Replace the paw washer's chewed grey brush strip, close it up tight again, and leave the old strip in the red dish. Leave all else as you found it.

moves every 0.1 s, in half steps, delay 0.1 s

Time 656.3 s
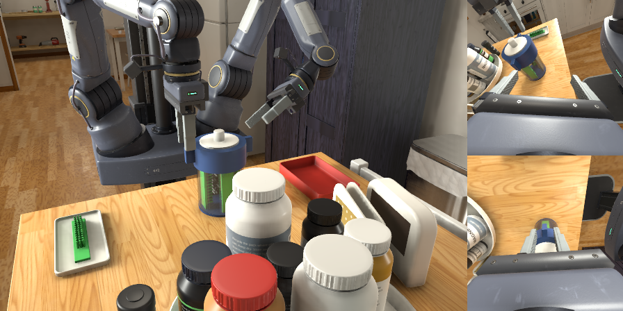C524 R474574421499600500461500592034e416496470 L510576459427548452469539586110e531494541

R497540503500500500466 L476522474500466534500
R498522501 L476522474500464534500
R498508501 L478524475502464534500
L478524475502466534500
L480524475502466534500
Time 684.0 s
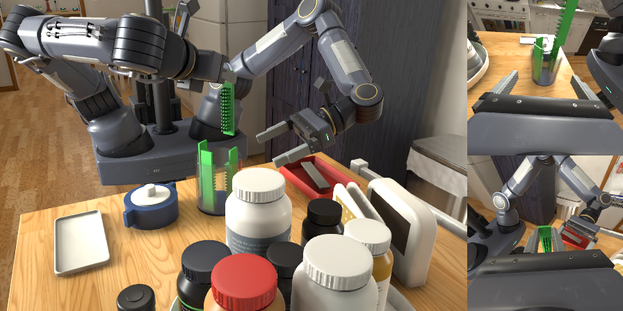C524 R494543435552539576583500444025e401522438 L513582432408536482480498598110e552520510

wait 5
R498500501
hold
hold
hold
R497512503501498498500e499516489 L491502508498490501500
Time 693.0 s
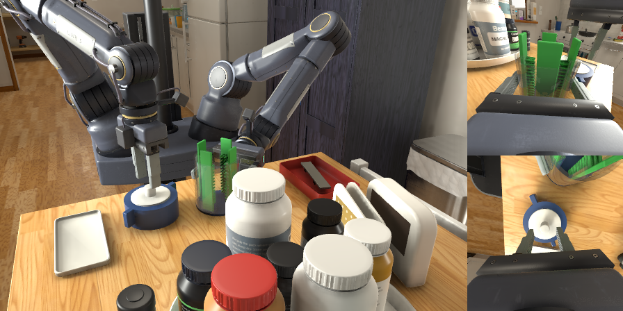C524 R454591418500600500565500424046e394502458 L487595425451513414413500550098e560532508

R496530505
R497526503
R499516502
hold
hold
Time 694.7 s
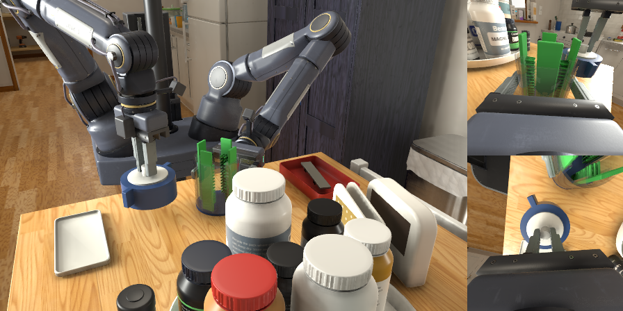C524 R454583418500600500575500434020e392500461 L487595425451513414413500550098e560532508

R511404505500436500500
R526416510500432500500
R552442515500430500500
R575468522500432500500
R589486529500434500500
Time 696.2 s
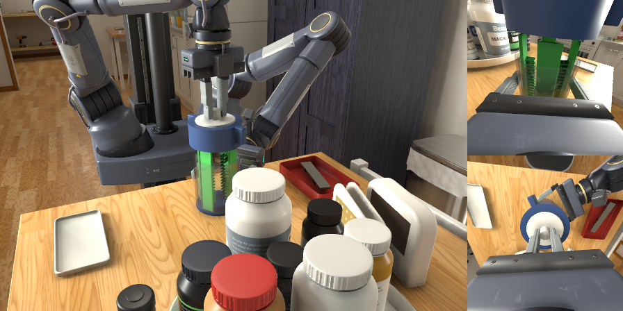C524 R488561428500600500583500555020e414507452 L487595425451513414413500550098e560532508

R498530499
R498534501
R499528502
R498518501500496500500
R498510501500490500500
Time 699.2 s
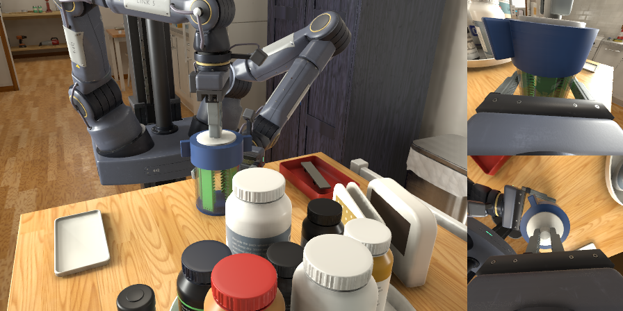C524 R488570428500600501479500402020e419501462 L487595425451513414413499550098e560532508

R500500500498600499500
R500500500498598499500
R500500500500598500500
R498500499500598500500
R498500499498598499500
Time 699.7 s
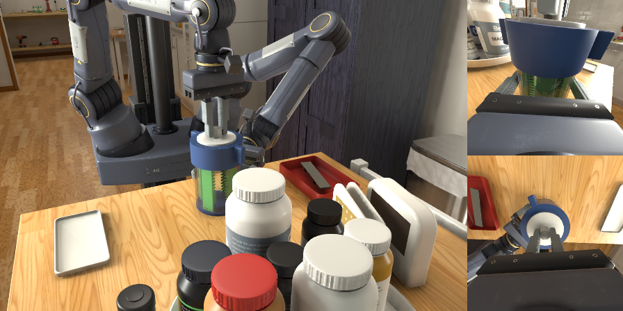C524 R488570428500600500410500457020e422499467 L487595425451513414413499549098e560532508

R498500499498600499500
R498500499500598500500
R498500499500598500500
R498500499500598500500
R498500499500598500500
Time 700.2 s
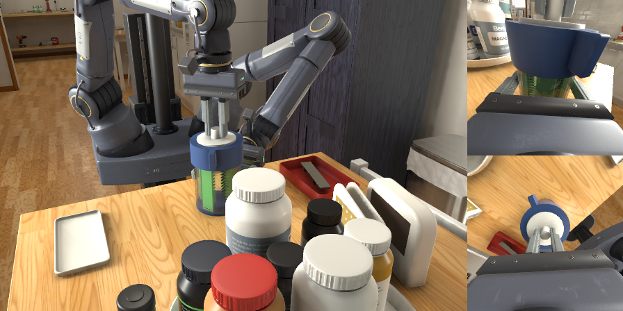C524 R488570428500600500407500537020e425497472 L487595425451513414413499550098e560532508

R496500501500600500500
R496500501500598500500
R496500501499598502500
R498500501499596502500
R496500501500590500500
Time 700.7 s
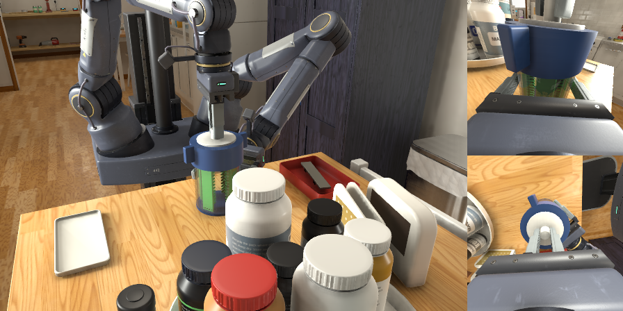C524 R489571428500600500481500598020e429496477 L487595425451513414413500550098e560532508

R496500501500578500500
R496498501500564500500
R498500501499548502524
R498500501500526500500
R498500501500510500500
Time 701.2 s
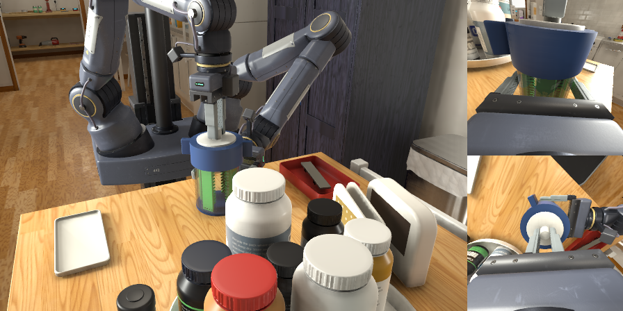C524 R489571428500600500546500589020e433496481 L487595425451513414413500550098e560532508

hold
hold
R497498503
hold
hold
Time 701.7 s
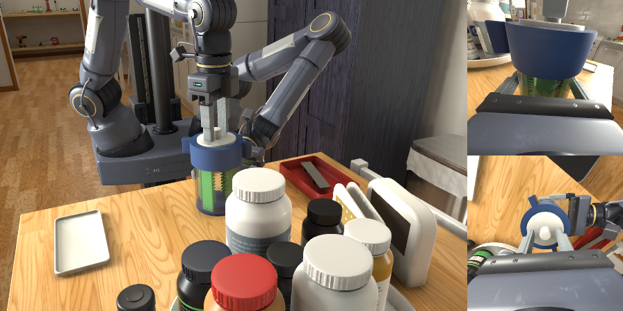C524 R488571428500600500550500587044e433496481 L487595425451512414413500550098e560532508

hold
R498496501500480500500
R498492501500456500500
R498488499500432500500
R498486501500416500500
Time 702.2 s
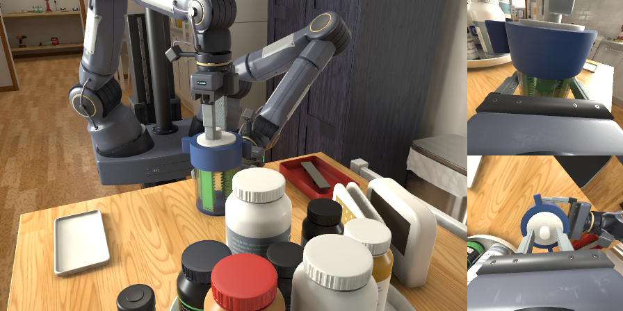C524 R488570428500600500530500596044e432496481 L487595425451513414413500550098e560532508

R498486501500408500500
R499486502500406500500
R499486502500408500500
R498486501500406500500
R500488500500406500500
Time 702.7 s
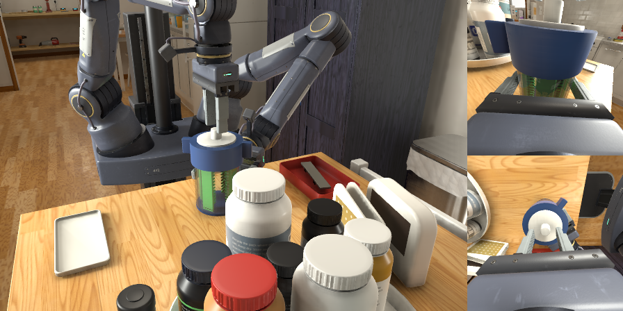C524 R488566428500600500447500585044e428496476 L487595425451512414413500550098e560532508

R506492500500406500500
R515496498500406500500
R522500496500406500500
R524502497500404500500
R524504497500404500500
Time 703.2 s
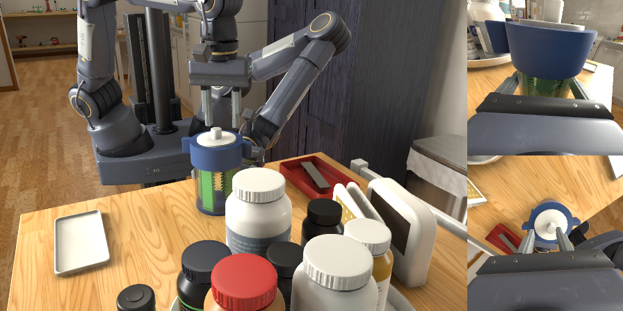C524 R492565427500600500401500514044e427498471 L487595425451513414413500550098e560532508

R524502497500406500500
R522502496500406500500
R522504496500406500500
R524506497500406500492
R525508495500410500500
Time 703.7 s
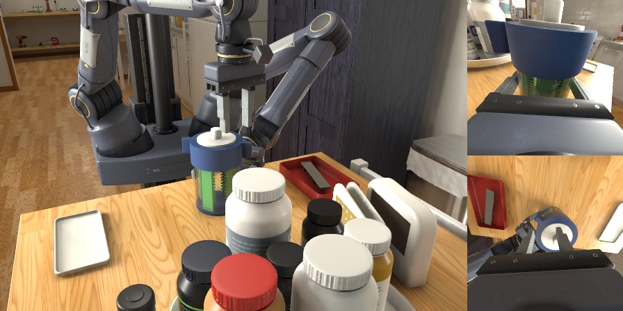C524 R499566426500600500426500433044e430503465 L487595425451512414413500550098e560532508

R525510495500416500500
R520510497500434500500
R513508498500452500500
R506504500498476499500
hold
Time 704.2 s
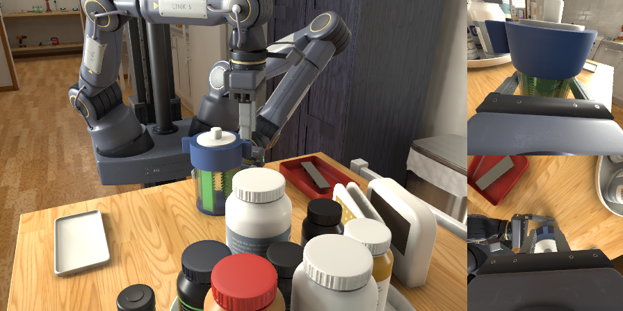C524 R505569424499600500478500403036e435508460 L487595425451513414413500550098e560532508

hold
hold
R498498501
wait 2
R497514503501500498496
R495528503500502500500
R495536503
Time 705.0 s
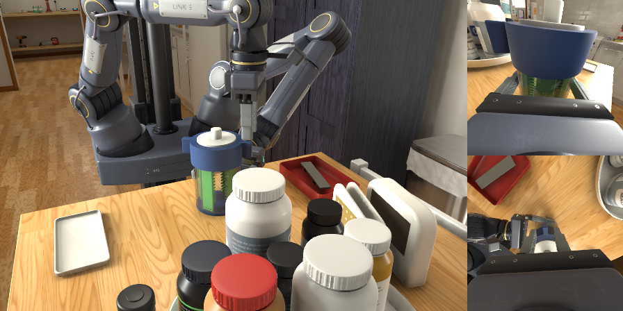C524 R505570424500600500478500402036e435508460 L487595425451512414413500550098e560532508

R498538501
R498536501
R498530501e498510487
R498516501
hold
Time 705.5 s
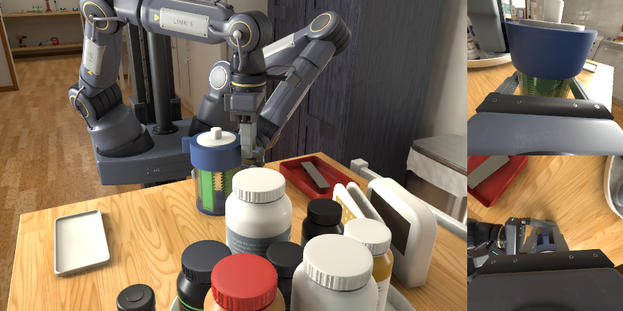C524 R505580424500600500477500403032e434510458 L487595425451513414413500550098e560532508

R498498501501500498500
R498498501501500498468
hold
hold
hold
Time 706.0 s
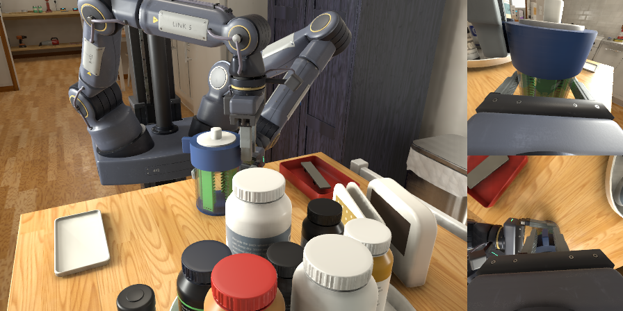C524 R504581424500600500477500403032e434510458 L487595425451513414413500550098e560532508

hold
hold
hold
hold
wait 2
R496498493500516500500
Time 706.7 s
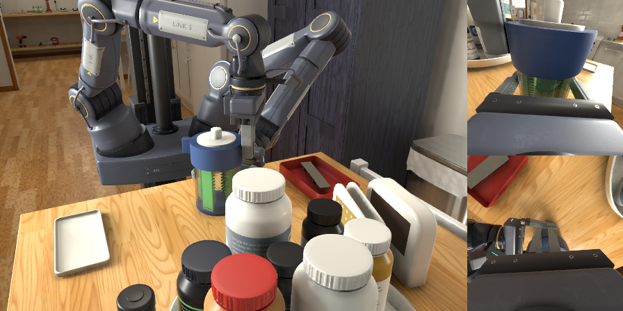C524 R504581424500600500478500403011e434510458 L487595425451512414413500550098e560532508

R493498483500532500500
R488498478500544500500
R483498474500554500500
R476498470500566500500
R468498467500576500500
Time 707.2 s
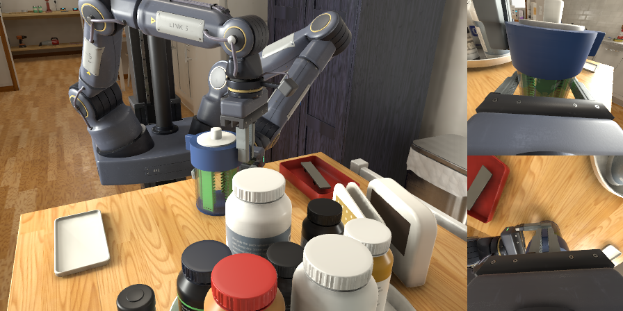C524 R503581420500600500449500414011e434510457 L487595425451513414413500550098e560532508

R461500471500582500500
R455500476500584500500
R449500481500588500500
R447500488500588500500
R446500499500586500500
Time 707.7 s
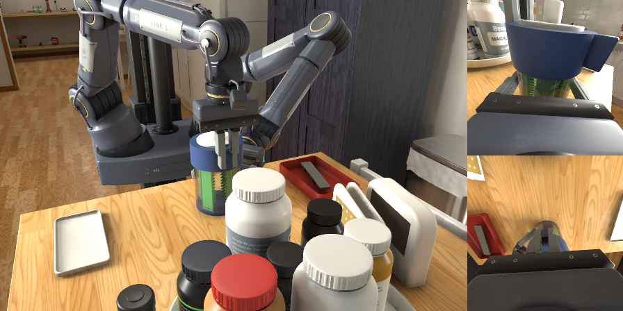C524 R493581412501600500404500473011e431507459 L487595425451513414413500550098e560532508

R446500505500586500500
R448500514502586501500
R449500522502586501500
R455500531500586500500
R458500535500588500500
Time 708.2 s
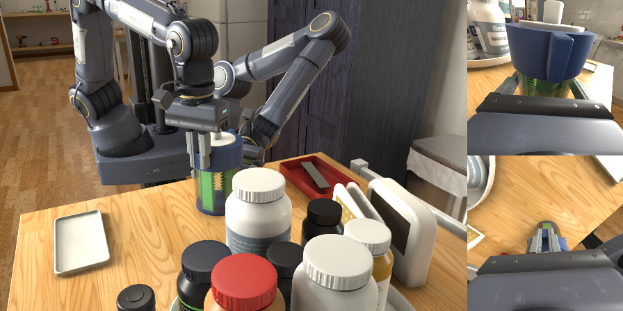C524 R480581414500600500415501552011e424500466 L487595425451513414413500550098e560532508

R465500542502586501500
R472500546502586501500
R481500549502586501500
R487500550500584500500
R495500551500582500500
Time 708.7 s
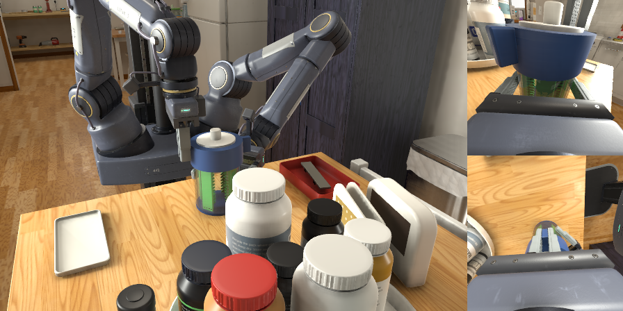C524 R472581425500600500480500598011e420494477 L487595425451512414413500550098e560532508

R501500546502576501500
R505498539502564501500 L500500500
R507498533500554500500
R508500528500544500500
R508498521500536500500e522500525
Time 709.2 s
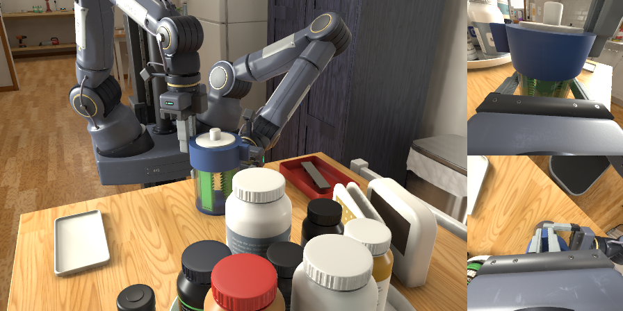C524 R473581435500600500543500590011e421491486 L486595425450512414414500551098e560533508

R506498514502526501500e524502524
R503498511500516500500e520502518
R502498509500508500500
hold
hold
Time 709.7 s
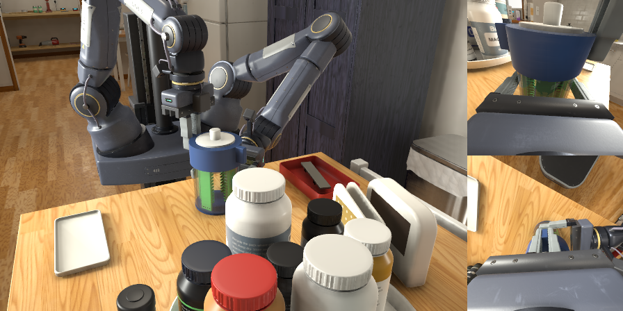C524 R474581438500600500560501580011e425491491 L486595426448512415415500552098e561533509

hold
L501500496500496500500
L501500496500500500512
hold
L503500497
hold
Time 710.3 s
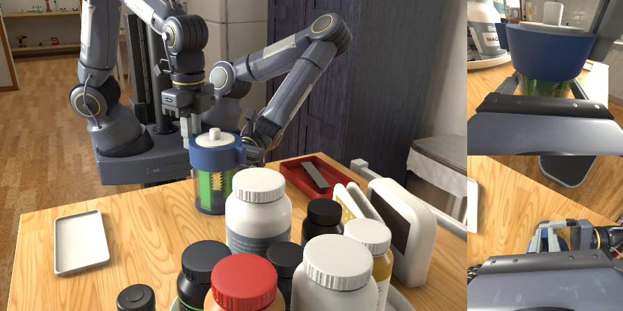C524 R475581439500600500562500579011e426491491 L486595425447512416415500553105e561533509

R500498500 L501496504
R495498494500488500500e506502500 L508494521500498500500
R491500489500476500500e508502500 L519494541500496500500
R488498484500462500500e500502492 L528490554
R488498478500454500500 L528484559500496500500
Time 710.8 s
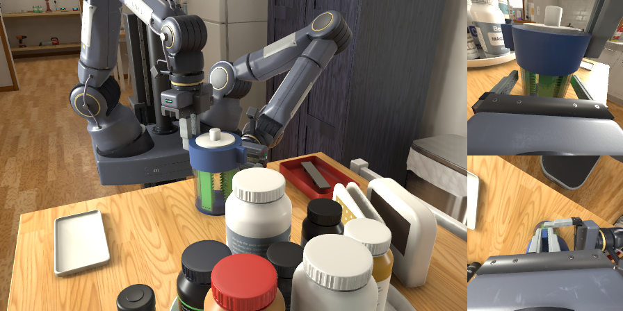C524 R474581438500600500557500582011e426491491 L488595428449512415414500552110e562531513

R486498469500444500500 L530472561
R488498465500434500500 L533458564
R492498462498430499500 L535444565e477432599
R496498463500432500500 L532438562e459426601
R500498466500442500500 L525448549
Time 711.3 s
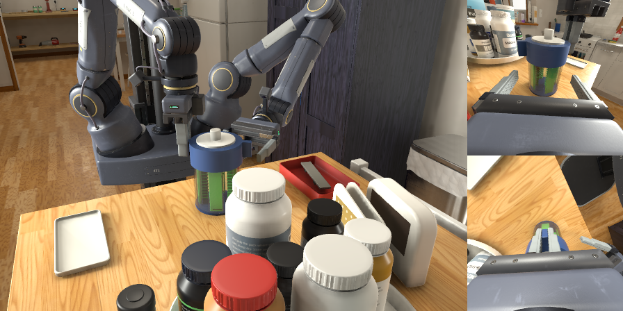C524 R471581429500600500504500600011e424492484 L498586446451512414413499550110e560518534

R502500473498452499500 L515464534
R504500480500462500500 L507480519
R502498486500474500519 L500492506
R502498492500486500500
hold
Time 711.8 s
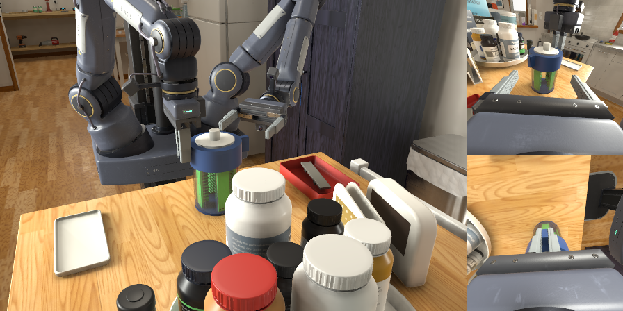C524 R472581422500600500463500593011e424494477 L503578454451512414413499550110e551508546

hold
hold
hold
R498500501
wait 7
R498480501498500499530 L496498501
R498458501
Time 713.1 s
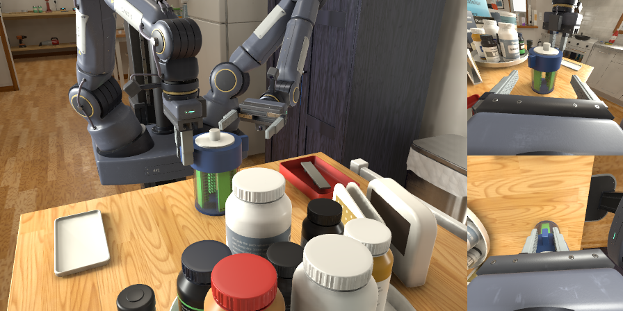C524 R473581422499600500461500592030e425495477 L502578453451512414413499550110e552508546

R495436503
R489424503500500500540
R468426503502500501540
R446432505500500500540
R436444506500500500534
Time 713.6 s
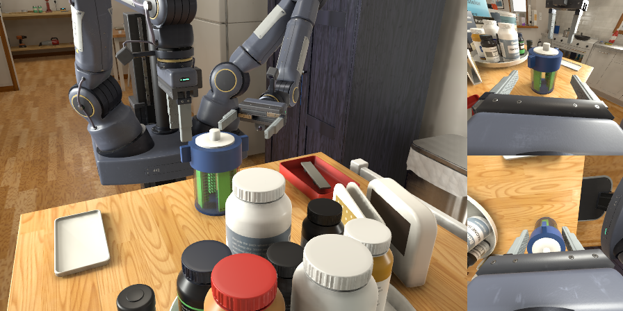C524 R470565422500600500461500592076e419492480 L502578453451512414413499550110e552508546

R438454506
R451464504
R466476502
R482488503
R493496502
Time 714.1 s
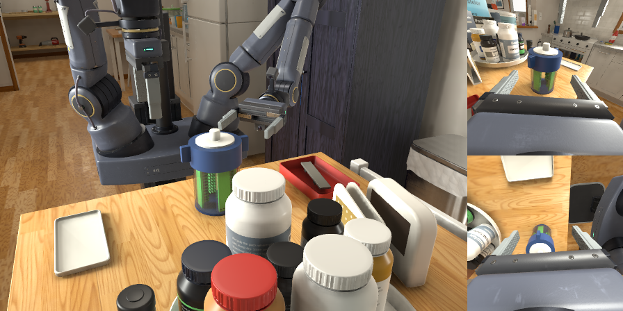C524 R456554423500600500461500592110e408489484 L502578453451512414413500550110e552508546

hold
hold
hold
hold
hold
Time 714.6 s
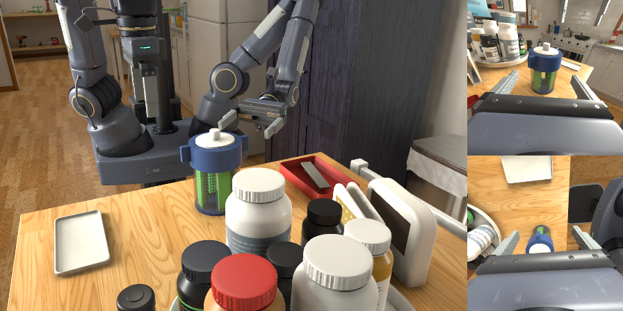C524 R456554423500600500461500592110e407489484 L502578453451512414413499550110e552508546

hold
hold
hold
hold
hold
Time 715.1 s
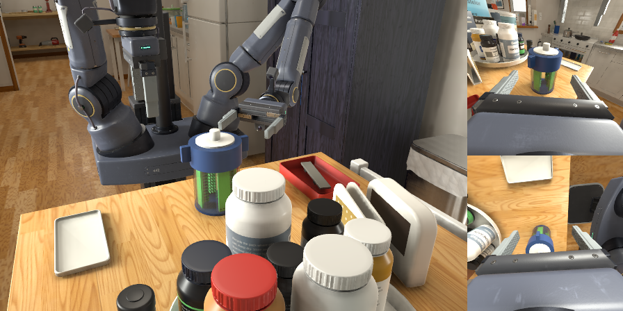C524 R456554423500600500461500592110e407489484 L502578453451512414413499550110e552508546

done
